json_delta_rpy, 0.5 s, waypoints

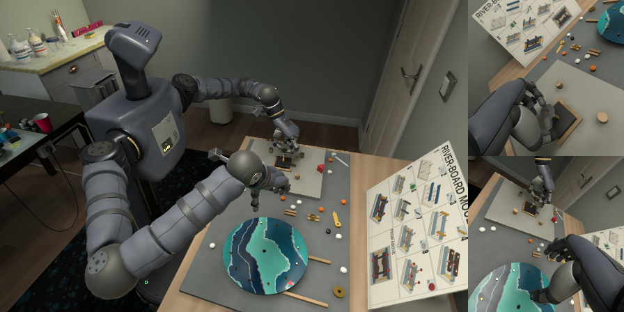R 505 -142 185, 0 0 -100, 33 94 0, 69, tips 15 4 125, 21 89 126, 4 89 125, -13 89 121, -28 91 108. L 505 180 94, -3 -9 -99, -94 33 0, 12, tips 17 -28 106, 18 -66 107, 6 -45 62, -10 -43 56, -22 -41 51. Base. Camera 609 -623 742, -28 72 -64, 95 32 -5

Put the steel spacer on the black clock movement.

{"right": {"position": {"x": 0.3, "y": -0.1, "z": 0.1}, "thumb": {"thumb_x": 0.1, "thumb_y": -0.5, "thumb_z": 0.0}, "index": {"index_x": 0.0, "index_y": -0.4, "index_z": 0.0}, "middle": {"middle_x": 0.0, "middle_y": 0.2, "middle_z": 0.0}, "ring": {"ring_x": 0.0, "ring_y": 0.1, "ring_z": 0.0}, "little": {"little_x": 0.1, "little_y": -0.7, "little_z": 0.5}}, "left": {"position": {"x": -0.2, "y": 0.3, "z": -30.8}, "grip": 0.00, "thumb": {"thumb_x": 0.0, "thumb_y": -5.6, "thumb_z": -2.7}, "index": {"index_x": 0.9, "index_y": 6.3, "index_z": -2.5}, "middle": {"middle_x": 0.0, "middle_y": 0.0, "middle_z": -0.1}, "ring": {"ring_x": -0.2, "ring_y": -0.3, "ring_z": -0.3}, "little": {"little_x": 0.8, "little_y": 0.9, "little_z": 0.8}}, "base": {"forward": 0.1, "left": 0.0, "turn_left": 0.0}}
